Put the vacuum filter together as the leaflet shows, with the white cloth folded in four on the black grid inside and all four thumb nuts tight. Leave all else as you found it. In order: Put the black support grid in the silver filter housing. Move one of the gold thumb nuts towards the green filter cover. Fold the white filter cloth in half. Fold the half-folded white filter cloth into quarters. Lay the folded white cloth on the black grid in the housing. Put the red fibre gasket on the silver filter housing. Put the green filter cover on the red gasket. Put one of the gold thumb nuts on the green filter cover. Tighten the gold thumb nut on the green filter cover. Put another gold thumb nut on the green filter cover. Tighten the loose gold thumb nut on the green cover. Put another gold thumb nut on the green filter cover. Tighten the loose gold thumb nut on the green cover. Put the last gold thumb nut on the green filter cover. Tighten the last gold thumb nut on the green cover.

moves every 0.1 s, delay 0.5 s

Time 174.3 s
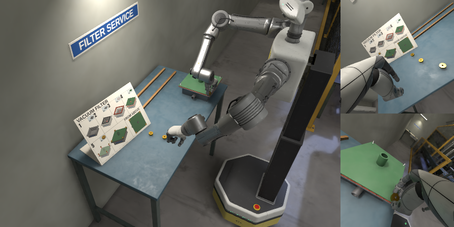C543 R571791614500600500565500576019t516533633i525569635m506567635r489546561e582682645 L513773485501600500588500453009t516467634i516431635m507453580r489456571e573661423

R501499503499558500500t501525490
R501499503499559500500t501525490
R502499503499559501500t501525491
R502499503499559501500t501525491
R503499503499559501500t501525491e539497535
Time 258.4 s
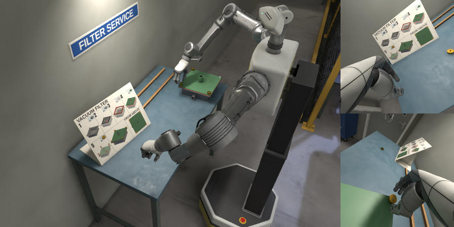C543 R523787640499600501446501416036t514525634i525577636m507577635r489543571e600684671 L483773460500600500588500453009t516467634i516431635m507453580r489456571e543661399

R500498498501437499500
R501499499501438498500e464505461
R501499499502438499500
R502499499502438499500e480490476
R501499499502438499500
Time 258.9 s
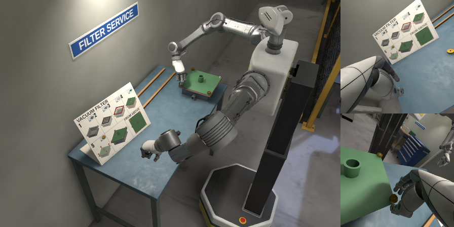C543 R523787640498600500540500408036t514525634i525577636m507577635r489543571e581690659 L483773460501600500588500453009t516467634i516431635m507453580r489456571e543661399

R501501499501439499500t500501501i500498500m500498500
R501504499501448499500t500501500m500499500
R501507499501460500500t501508499i500495499m500496499r500500498
R501508500501474500500t500502500i500499500m500499500r500500499
R502508500500485500500i500499500m500499500r500500501e498504498
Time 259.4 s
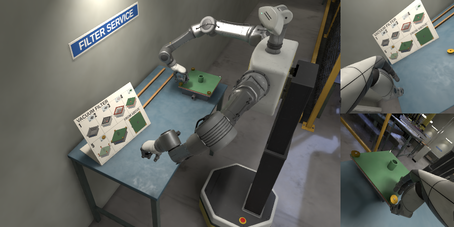C543 R523787640499600499600501505036t514525634i525577636m507577635r489543571e565686642 L483773460501600500588500453009t516467634i516431635m507453580r489456571e543661399

R501505500500493500500t500501500i500496500m500496500r500500501e500507500
R501502500t501504500m500495500
Ri500495500m500495500
Rt500499500i500496500m500498500
Ri500496500m500501500
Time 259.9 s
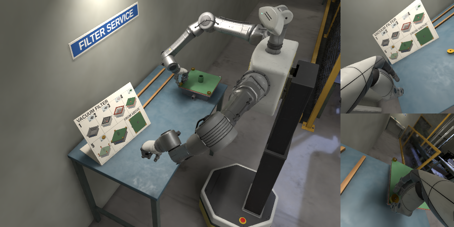C543 R523790640500600500571500570029t515529634i525573635m507574635r489543570e562680639 L483773460501600500588500453009t516467634i516431635m507453580r489456571e543661399

Rt501510498i499497499m500495498r500500499
Rt502521494i498492497m500490496r500500497
Rt501517495i499493497m500492497r500500497
Rt501517495i499491497m499491497r500500497
Rt501518495m499490496r500500497
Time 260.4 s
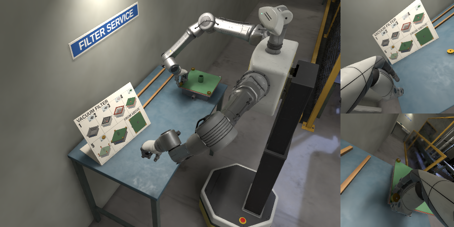C543 R523791640500600500569500573024t515529634i526568636m507570636r489543571e563681639 L483773460501600500588500453009t516467634i516431635m507453580r489456571e543661399

Rt501518495r500500497
Rt501518494r500500497
R502499500500502500500t501520494i498490497r500501497
R502499500500513500500t501521493m500490496r500501497
R501499501500526500500t501521493r500501497
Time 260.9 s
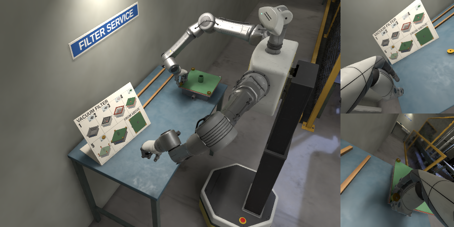C543 R523791639500600500569500573020t516532634i526568635m506569635r489543567e563681639 L483773460501600500588500453009t516467634i516431635m507453580r489456571e543661398

R501500501500541500500t501521493i498489497m500489496r500501498
R501500501500552501500t501524492i498487496m500488495
R501500501500558501500t502527490i498486495m500486494r500502499
R501500502500559501500t502527490
R501499502500558500500t501526490m499486494
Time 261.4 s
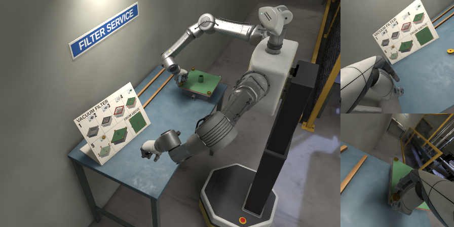C543 R523791639500600500577500564019t516532634i525568635m506569635r489544562e563682639 L483773460501600500588500453009t516467634i516431635m507453580r489456571e543661398

R502499502499558501500t501526490
R502500502499559501500t501526490
R502500502500559501500t501526490e536505533
R502499502500559501500t501526490
R502499502500559501500t501525491e545494536
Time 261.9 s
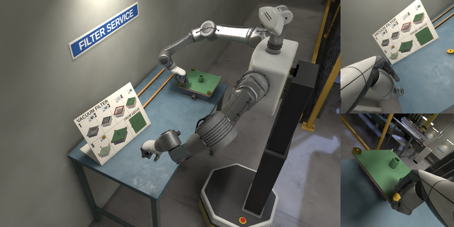C543 R523791639501600501594500466019t516533634i526568635m507569635r489547560e569698645 L483773460500600500588500453009t516467634i516431635m507453580r489456571e543661399

R502499502499560502500t501525491
R502499502499560502500t501526490
R502499502500560502500t501526490
R502499502500559501500t501525490
R502499501500559502500t501525491
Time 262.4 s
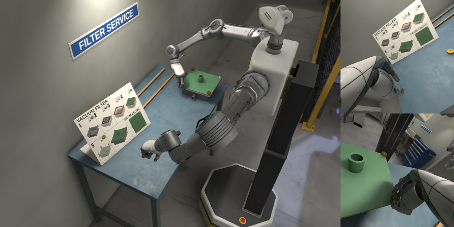C543 R523791640501600501529501404018t516533633i526568635m507569635r489547560e583700658 L483773460501600500588500453009t516467634i516431635m507453580r489456571e543661398

R501499500500559502500t501525491
R501499499500559502500t501525490
R500498500499559502500t501526490e466458485
R499497501500559501500t501527490e472482486
R501498502501559500500t501528490i498488496m500489495e484508492
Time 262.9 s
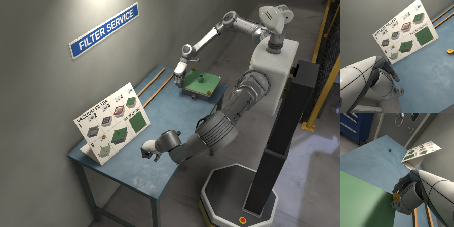C543 R524792639502600500432501427018t516534633i526568635m507569635r489547560e605693673 L483773460501600500588500453009t516467634i516431635m507453580r489456571e543661398

R502499501502558499500t501529489i498489496e488529494
R503499501502558499500t501529489
R502499501502559499500t501529489
R501499500502557499500t501528490e464519476
R502498500501549499500t501528490
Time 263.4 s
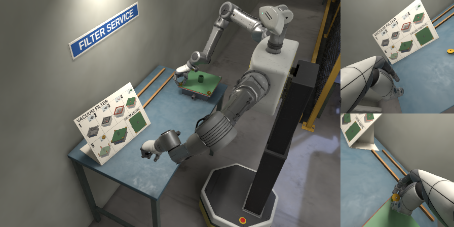C543 R523791639499600498405500532019t515531634i526566635m507567634r489547560e597678670 L483773460501600500588500453009t516467634i516431635m507453580r489456571e543661399

R502498500501537499500t500521493i498491497m499491497
R502498500501521499500t500507498i499497499m500497499
Rt500499500i500501500m501500500
Rm500500499
R502499500m500501500
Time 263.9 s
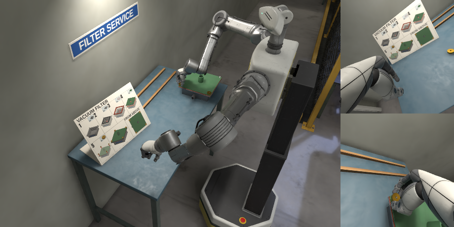C543 R523792639499600499467501595019t516532634i526566635m507567635r489547560e588689664 L483773460501600500588500453009t516467634i516431635m507453580r489456571e543661399

Rt500500499i500501500m500501500
Rt500498500i500503500m500503500
Rt500497500
R501499500500499500500m500502500
R501495500500496500500t499496500i499505500m500505500r500498505
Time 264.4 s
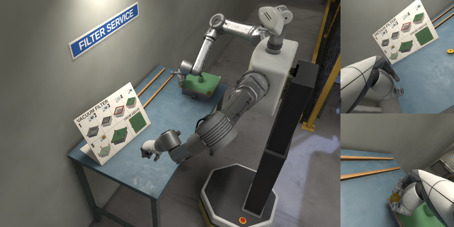C543 R524791639500600500493500600023t515529634i527568635m507569635r489547560e583692660 L483773460501600500588500453009t516467634i516431635m507453580r489456571e543661399

R501490501500491500500t500497500r500497507e502488503
R501488501500481501500r500497507e510484509
R501489500500470501500r500499506e515483512
R502493501499456500500i500501500e527484519
R502496502499445500500e534483522
R503499502499439500500r500500501e539485523
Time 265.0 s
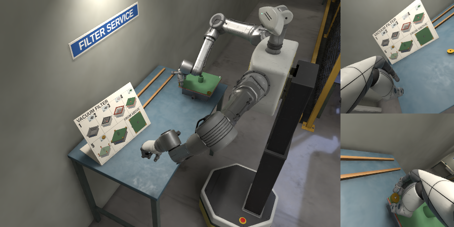C543 R524790639501600500487500599034t514525634i526575635m507575635r489545565e584690661 L483773460501600500588500453009t516467634i516431635m507453580r489456571e543661399

R503499501499438501500
R503499501499438501500e534491516
R503500501499437501500
R502499501499437500500
R502500502498438500500
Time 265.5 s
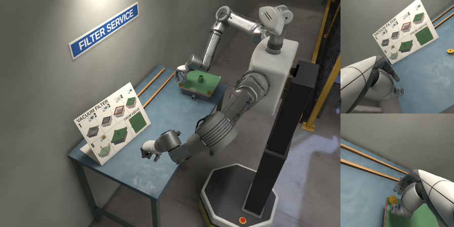C543 R523787639501600501420500560036t514524634i526577635m507576635r489544571e597681670 L483773460501600500588500453009t516467634i516431635m507453580r489456571e543661399

R501499503498438500500
R502500502499438499500
R501499501499438499500
R500499501499438499500
R500499500499438499500
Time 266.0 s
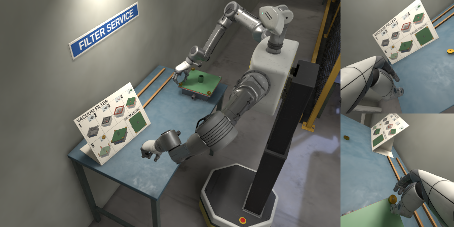C543 R523787639500600501410501456036t514524634i526577635m507576635r489543571e606679674 L483773460501600500588500453009t516467634i516431635m507453580r489456571e543661399

R500499499500438499500
R500498499500438499500
R500498499501438499500e455519460
R500499499501438499500
R501500499502438499500e466508464
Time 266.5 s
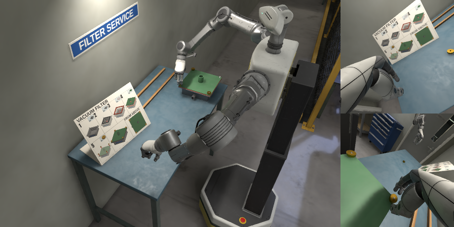C543 R524787640499600500498500400036t514524634i526577635m507576635r489543571e589686665 L483773460501600500588500453009t516467634i516431635m507453580r489456571e543661399

R501499499502438499500
R501499499502438499500
R501499499501437499500e483483480
R501501499501439499500i500499500m499499500
R501504499501449499500i499500500m499500500
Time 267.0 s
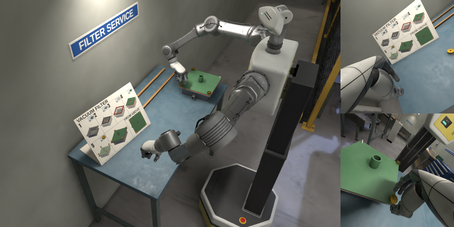C543 R523787640498600499588501452036t514524634i526577635m507576635r489543571e570691648 L483773460501600500588500453009t516467634i516431635m507453580r489456571e543661399

R501507499501460500500t500507499i499497499m500497499r500500499
R501508499501474500500t500500501i500499500m500500501r500500501
R502508500501485500500t500502501i501497501m500498501r500500501
R501505500501493500500t500502501i501497501m500496501
Rt501505500i500495500m500495500
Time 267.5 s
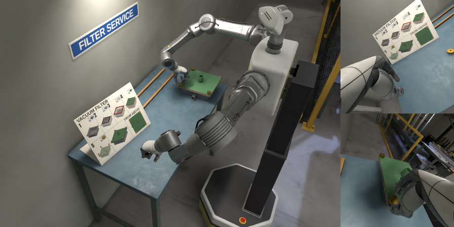C543 R523788640500600499586500552035t514524634i526576635m507576635r489543571e563682640 L483773460501600500588500453009t516467634i516431635m507453580r489456571e543661399

Rt501506500i500494500m500494500
R502499500t501505500i500494500m500494500
Rt500500499i500494500m500499500
Rt501509498i499496499m500495498r500500499
Rt502521494i498492497m499491496r500500497
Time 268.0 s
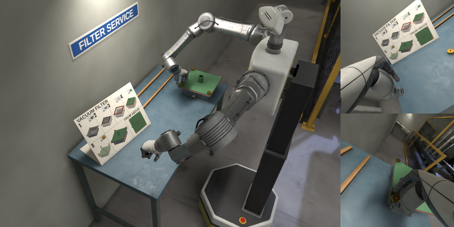C543 R523791639500600500569500573026t515529634i526572636m507571636r489543572e562680638 L483773460501600500588500453009t516467634i516431635m507453580r489456571e543661399

Rt503524493i498491496m499489495
Rt502522493i498490496r500500497
Rt502522493i498489497m500488496r500500497
Rt502522493r500500497
Rt502522493r500500497
R502499500499502500500t502522493m500489495r500501497
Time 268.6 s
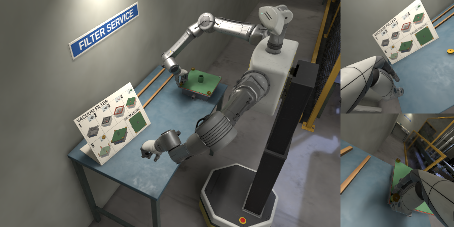C543 R523791639500600500569500573020t515532634i526567636m506569636r489544570e562680638 L483773460501600500588500453009t516467634i516431635m507453580r489456571e543661399

R501499500499512500500t502523493i498489496r500501497
R501499501500525500500t502523492m499488495r500501497
R501499501500540500500t502524492
R501499501500550500500t502527491i498487496m499486494r500501498
R502499501500555501500t503529489i498486495m500485493
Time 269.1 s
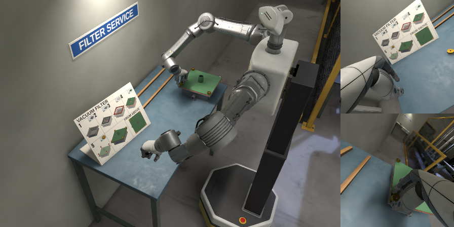C543 R523791639500600500569500573020t515532634i526567636m507568636r489544566e562680638 L483773460501600500588500453009t516467634i516431635m507453580r489456571e543661399

R502499501500556501500t503530489i498485495m500484493r500502499
R502499501500556501500t503530488
R502499502499556501500t502529489
R501499502499556501500t502529489
R501499502500556501500t502529489m499483492
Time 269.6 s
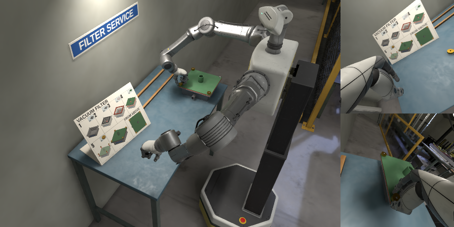C543 R523791640501600500596499529019t516532634i526567636m506569636r489545561e564689640 L483773460501600500588500453009t516467634i516431635m507453580r489456571e543661399

R501499501500556501500t502529489e538500534
R502499502500557501500t502528489
R501499502500557502500t502529489
R502499502500557502500t502528489e547488532
R502498502500556502500t502528489i496485494
